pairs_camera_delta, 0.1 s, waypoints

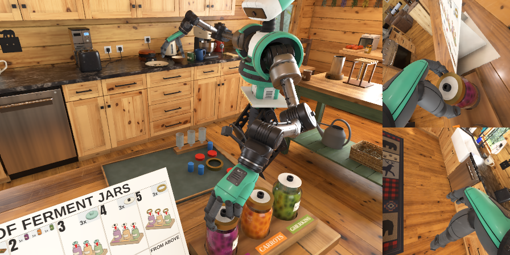R -101 -407 1393, -1 89 46, -100 -3 4, 96, tips 15 -12 123, 21 106 124, 4 106 125, -13 107 122, -28 104 102. L 82 214 608, -1 89 46, 75 -30 59, 78, tips 16 1 124, 24 -92 125, 7 -93 125, -9 -40 58, -21 -39 53. Base. Camera 1547, 1 -89 -46

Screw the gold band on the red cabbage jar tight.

R: position x=-1 y=+0 z=+0 rotation rx=-0.1 ry=-0.3 rz=+0.0 thumb thumb_x=+0 thumb_y=+0 thumb_z=+0 | L: position x=-2 y=+0 z=+1 rotation rx=+0.3 ry=-24.6 rz=-12.6 grip=+1 thumb thumb_x=-1 thumb_y=-1 thumb_z=+0 index index_x=+0 index_y=+0 index_z=+0 middle middle_x=+0 middle_y=+0 middle_z=+0 ring ring_x=-1 ring_y=+0 ring_z=+4 little little_x=+0 little_y=+0 little_z=+3 | base forward=+0 left=+0 turn_left=+0.1
